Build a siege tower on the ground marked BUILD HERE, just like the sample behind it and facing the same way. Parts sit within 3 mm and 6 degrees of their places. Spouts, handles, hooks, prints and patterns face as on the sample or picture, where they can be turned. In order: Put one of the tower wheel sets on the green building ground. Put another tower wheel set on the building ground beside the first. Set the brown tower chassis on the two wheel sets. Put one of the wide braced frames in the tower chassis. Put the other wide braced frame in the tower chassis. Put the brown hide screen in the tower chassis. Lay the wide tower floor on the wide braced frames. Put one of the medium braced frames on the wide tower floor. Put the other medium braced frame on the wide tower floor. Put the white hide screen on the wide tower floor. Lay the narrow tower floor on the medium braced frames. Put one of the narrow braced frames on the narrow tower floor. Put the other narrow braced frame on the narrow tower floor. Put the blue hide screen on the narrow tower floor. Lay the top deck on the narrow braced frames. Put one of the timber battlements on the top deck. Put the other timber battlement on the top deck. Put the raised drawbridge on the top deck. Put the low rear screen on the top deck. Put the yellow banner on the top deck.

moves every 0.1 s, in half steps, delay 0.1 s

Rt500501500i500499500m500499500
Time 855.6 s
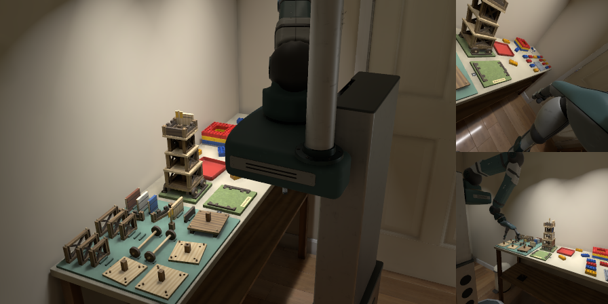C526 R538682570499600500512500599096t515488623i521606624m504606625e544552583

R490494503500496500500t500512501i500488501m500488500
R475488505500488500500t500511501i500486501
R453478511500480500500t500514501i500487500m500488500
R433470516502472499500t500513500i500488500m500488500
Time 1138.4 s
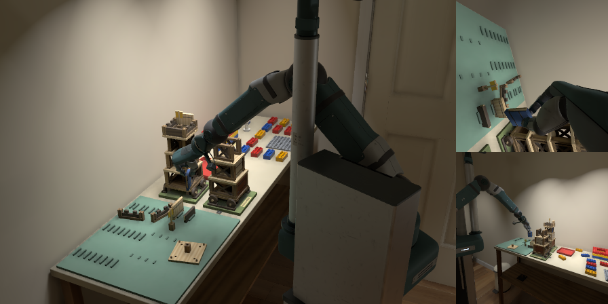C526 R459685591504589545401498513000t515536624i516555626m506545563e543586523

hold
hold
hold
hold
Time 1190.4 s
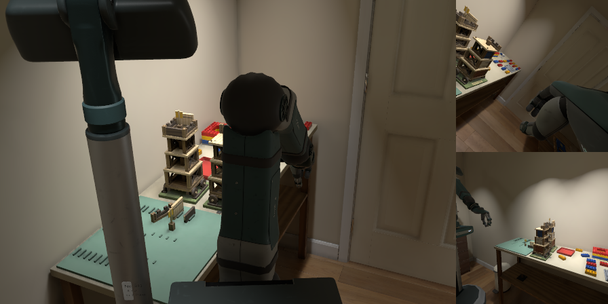C526 R540656529506596526534473590022t515528624i521565625m504565626e508563419

B500500583
B500500585
B500500585
B500500584
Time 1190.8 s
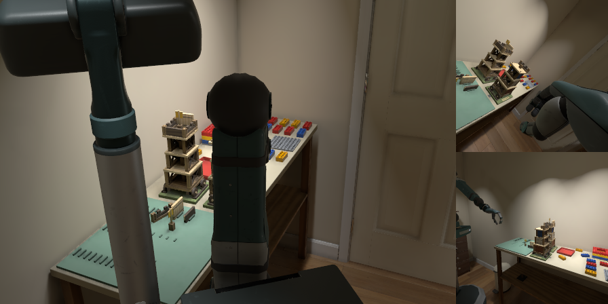C526 R507656533499596527511473596022t515528624i521565625m504565626e502563419

B500500583
B500500581
B500500578
B500500574
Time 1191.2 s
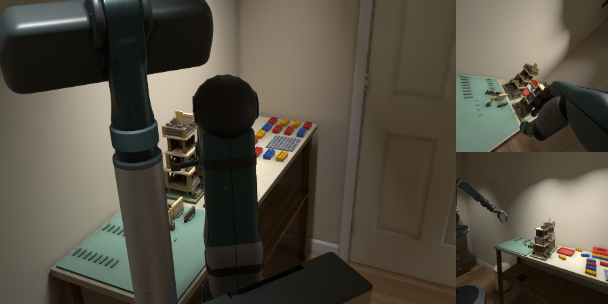C526 R474656529493596526488473596022t515528624i521565625m504565626e497563417

B500500569
B500500563
B500500557
R500500500 B500500550
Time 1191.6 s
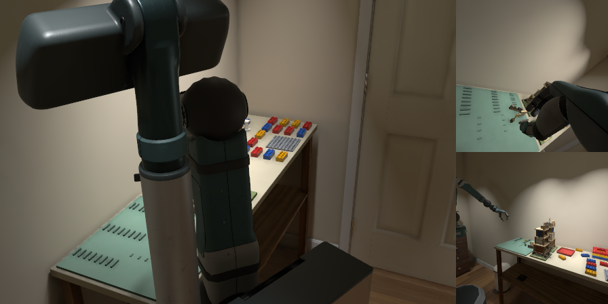C526 R447656520487596524468473591022t515528624i521565625m504565626e493563415

B500500543
B500500536
R500500500 B500500527
B500500518
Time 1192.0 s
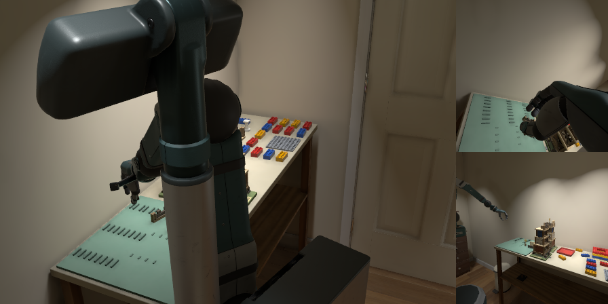C526 R431656511484596522457473586022t515528624i521565625m504565626e491563413

R501500502 B500500510
hold
hold
hold
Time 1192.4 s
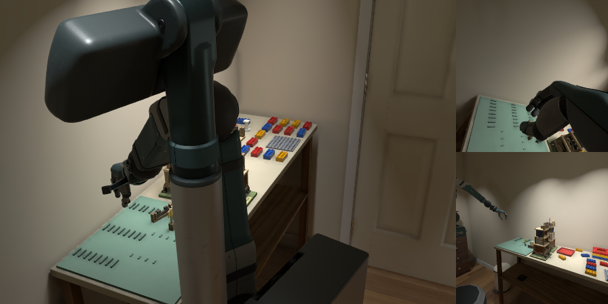C526 R427656508484596521453473584022t515528624i521565625m504565626e490563413

R500510516502498496500
R501522537505498493500
R501536562506496487500
R502546578509494483500
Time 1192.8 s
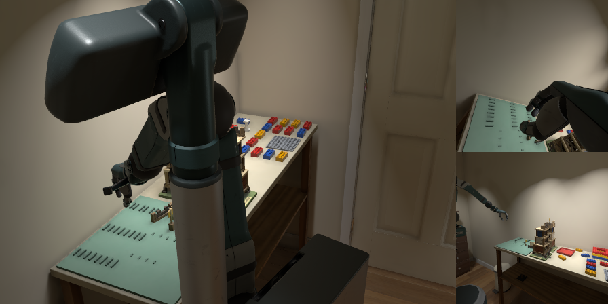C526 R427658512486596523452473584022t515528624i521565625m504565626e488563417

R504552586509492481500
R505552588509490481500
R503552589509490481500
R503554589509490481500
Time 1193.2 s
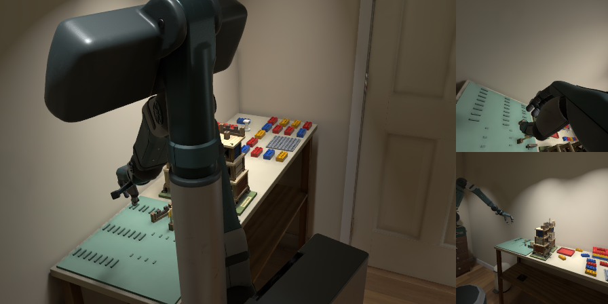C526 R428669529497596528444476579022t515528624i521565625m504565626e480568434

R504554590509488481500
R506554589509488481500
R506552589509488481500
R504552590509488481500
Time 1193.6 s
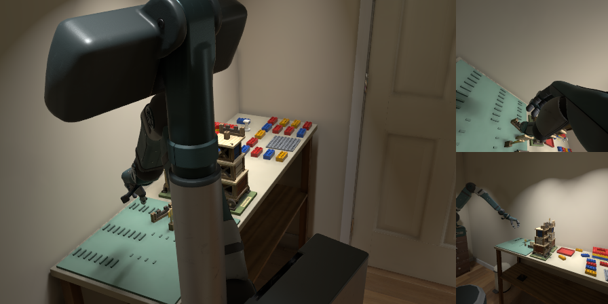C526 R429680548509594534435480573022t515528624i521565625m504565626e474578451

R503554589509488481500
R503554589508488479500
R504554590508488479500
R504554590508488479500
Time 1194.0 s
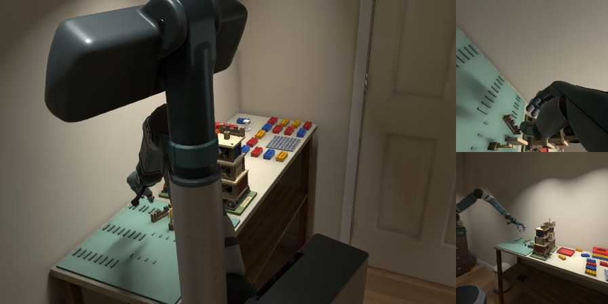C526 R430691567519590540426486566022t515528624i521565625m504565626e470592466

R503554589508486479500
R503554584508486482500
R503558568507490484500
R501560548506492490500
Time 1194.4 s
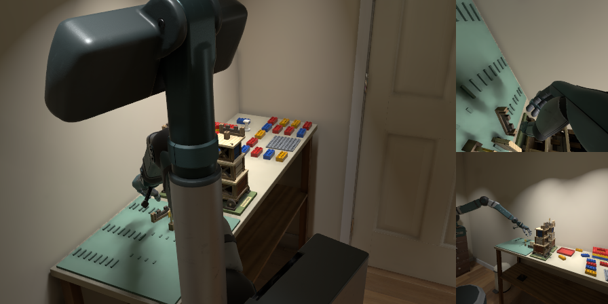C526 R431703586528584546419495558022t515528624i521565625m504565626e468610478

R499554526
R499542510
R500524500
hold
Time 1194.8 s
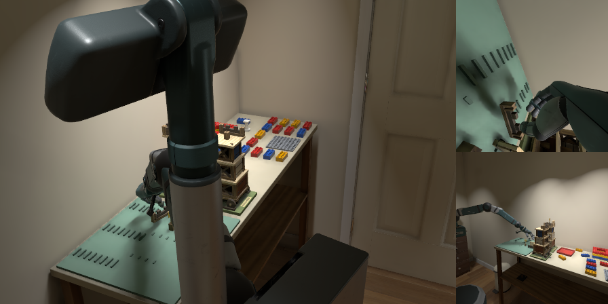C526 R431714593531582549417498555022t515528624i521565625m504565626e467624483

hold
hold
R497510499
R497520499
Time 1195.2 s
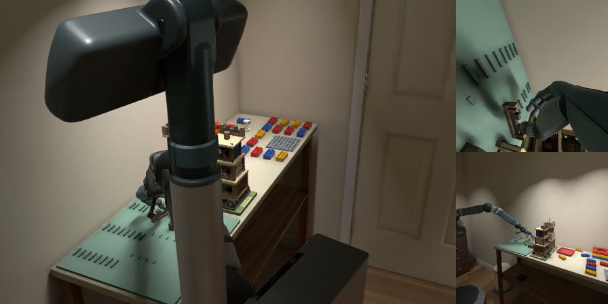C526 R431715593530581550417498555022t515528624i521565625m504565626e467624483

R499526498
R499526498
R499528498
R500524500
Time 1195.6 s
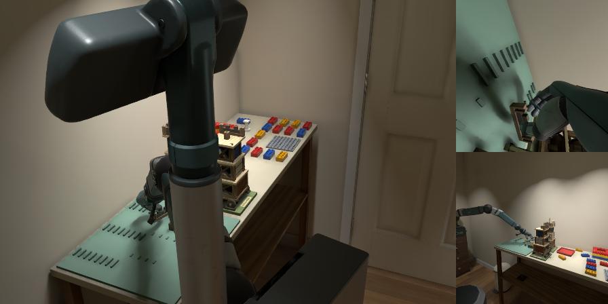C526 R431721592530581549417498555022t515528624i521565625m504565626e466627484

R500514500
hold
hold
Rt500504501i500496501m500494500
hold
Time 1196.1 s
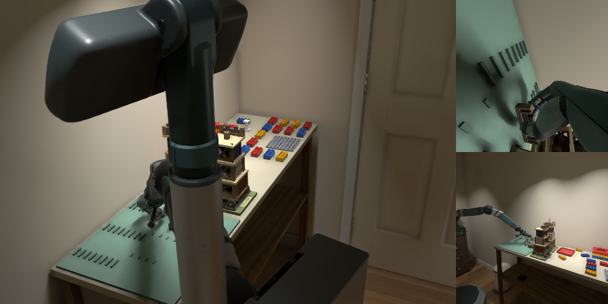C526 R431723592530581550416498555022t515528624i521565625m504565626e466630485

Rt500504500i500495500m500494499
Rt500506500i500493500m500494500
Ri500493500m500495500
Rt500505500i500493500m500495500
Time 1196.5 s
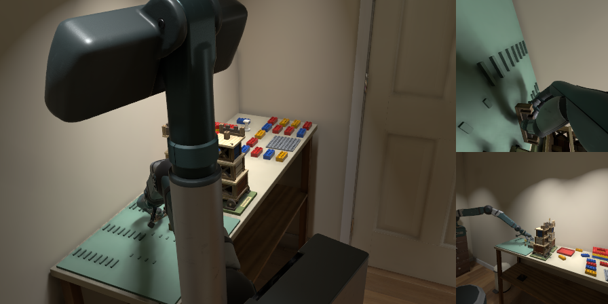C526 R431723592530581550416498555011t515533625i521560626m504558625e466630484

Ri500493499m500494500
Rt500505498i500496498m501499499
Rt501510496i500495497m501499498
Rt501513496i500495498m501499498
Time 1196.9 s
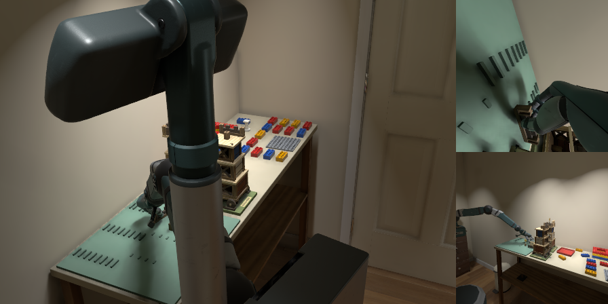C526 R431723592530581550416498555005t515534625i521554626m504554626e466630484

R500498500t501511497i499494498m500497499
R500484500m500496498
R498468497499498498500i499493497
R485456483499496498500
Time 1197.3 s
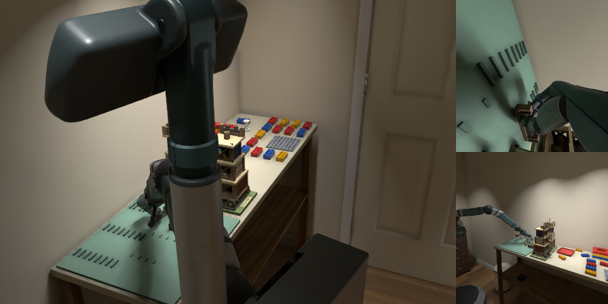C526 R431722593530581550416498555004t515537624i521555626m504555626e466629484

R469454467500494500500
R449464444500490500500
R434478427500486500500
R425484419500486500500
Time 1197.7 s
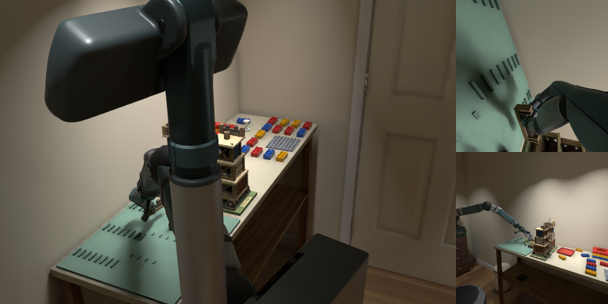C526 R425714586528581551414498551003t515536624i521555625m504555625e464619480

R424486417500484500500
R424486417500484500500
R424486417498484501500
R424484417498484501500
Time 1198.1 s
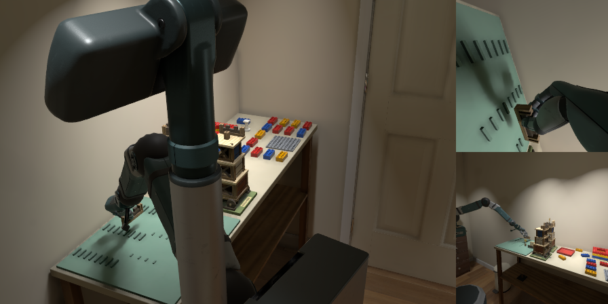C526 R409710569522581554409498541003t515536624i521555625m504555625e458609473

R427484415500482500500
R430484411499482498500
R433482409497482499500
R435480408498482501500
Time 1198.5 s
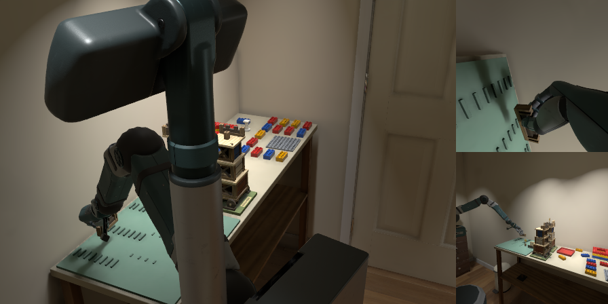C526 R394707551515581556404498529003t515536624i521555625m504555625e452602464

R438480406500482500500
R443480403500482500500
R447478401498482501500
R450476399498482501500
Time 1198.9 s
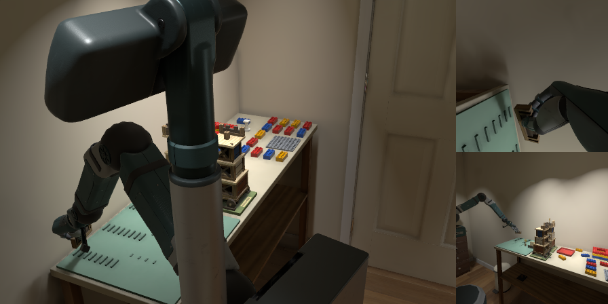C526 R381703531508581558401498516003t515536624i521555625m504555625e448595455

R454476397500482500500
R458474397500482500500
R462474395500482500500t502510497m500497499
R466474395499482498500
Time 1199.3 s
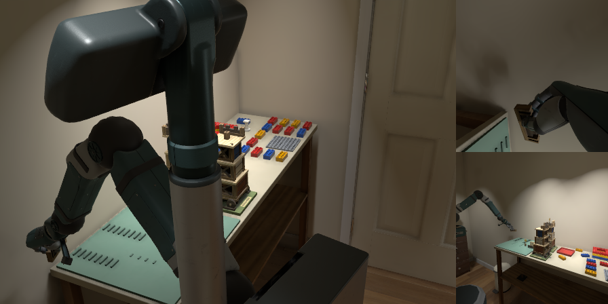C526 R371698510500581559400498503003t515536624i521555625m504555625e447588444

R471474394499482498500
R474472392498482501500
R478472390498480501500
R482472390500480500500
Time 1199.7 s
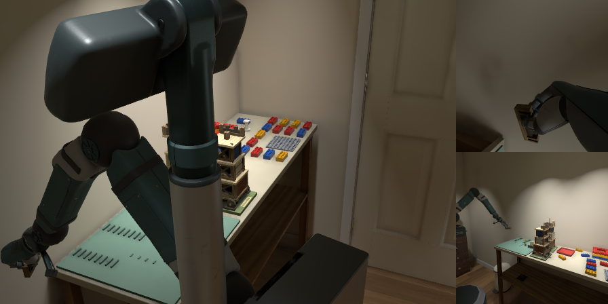C526 R365692488492581558401498489004t515536625i521555625m504555625e448582434

R486472390500480500500
R493470388500480500500
R497470388500480500500
R503470390499480498500
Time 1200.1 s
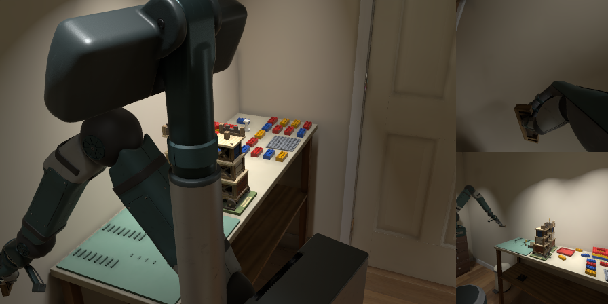C526 R362686464483581556403498474004t515536625i521555625m504555625e452575423

R505470390499480498500
R512470391498480501500
R517470390498478501500
R524470391500478500500
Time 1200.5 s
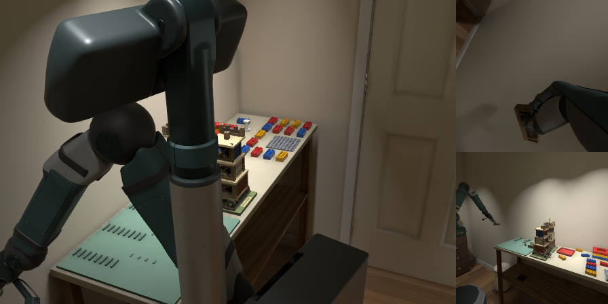C526 R364680442475581553408498460004t515536625i521555625m504555625e460570414

R528468393499478498500
R533468395499478498500
R537468397499478498500
R540468398500476500500
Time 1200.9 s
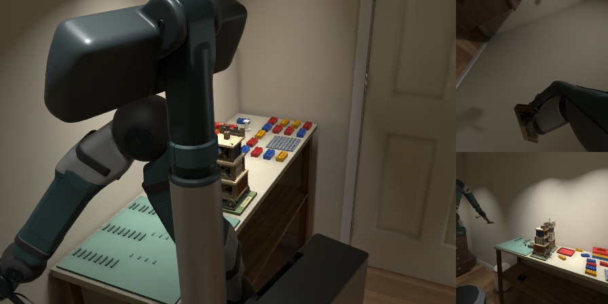C526 R370673420467581548416498446004t515536625i521555625m504555625e471566408

R544466398498476501500
R548466400498476501500
R552466402499476498500t502511496i500494498
R553466404499474498500
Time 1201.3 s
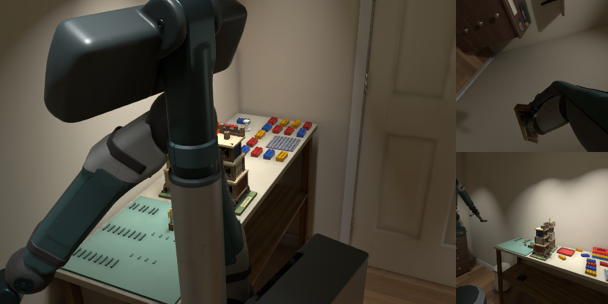C526 R379666399459581542427498432004t515536625i521555625m504555625e485563405

R551468410499476498500
R541474427499480498500
R530482448499486498500
R515492470498492501500
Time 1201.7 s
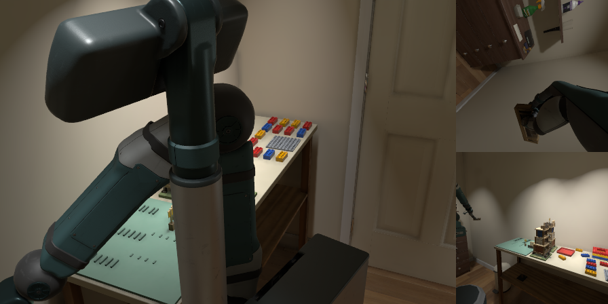C526 R389659381453581535439498421003t516537624i522555626m504555625e497562407

hold
hold
R499498498
R500498496
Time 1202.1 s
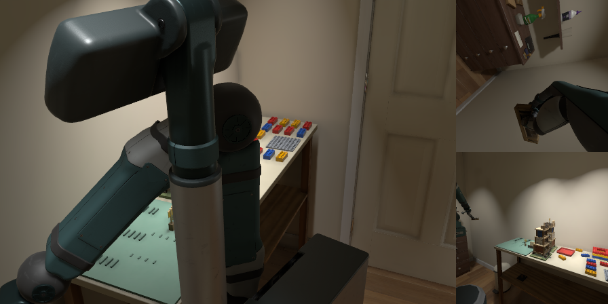C526 R391659378451581533442498419003t516537624i522555626m504555625e498562407

R508494482500494500500
R515490463500488500500
R523482440501482502500
R528478426501478502500
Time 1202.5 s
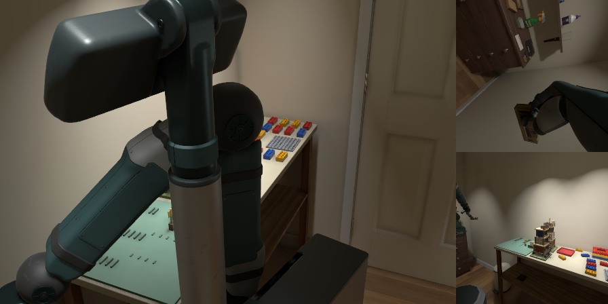C526 R392657374450581531445498416003t516537624i522555626m504555625e500562408

R526482434501480502500
R522488450498486501500
R512494472498492501500
R505498488
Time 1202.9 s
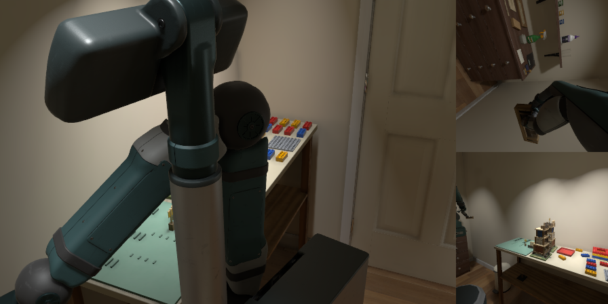C526 R397654361445580524457497410003t516537624i522555626m504555625e502563410

hold
hold
hold
B500500497
B500500491
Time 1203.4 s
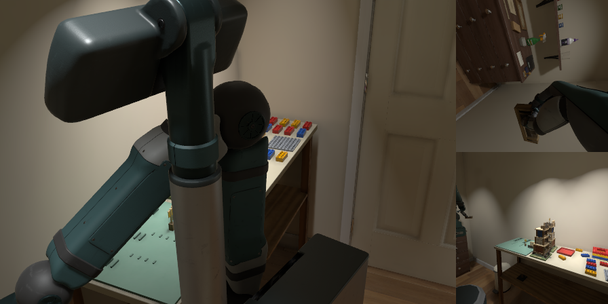C526 R397653360445580523458497409003t516537624i522555626m504555625e502563410

B500500483
B500500476
R499500503 B500500469
B500500463
